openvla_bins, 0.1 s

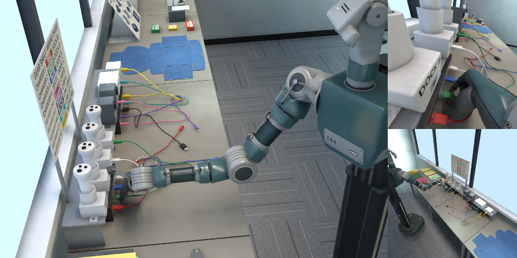R -259 238 1668, -43 73 53, 4 -57 82, 4, tips 14 33 124, 16 59 125, 7 45 63, -10 43 56, -22 42 51. Base. Camera 1168, -5 -82 -57

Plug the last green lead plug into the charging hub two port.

128 128 128 128 128 128 0 128 128 128 128 128 128 128 128 128 128 128 128 128 128 128 128 128 128
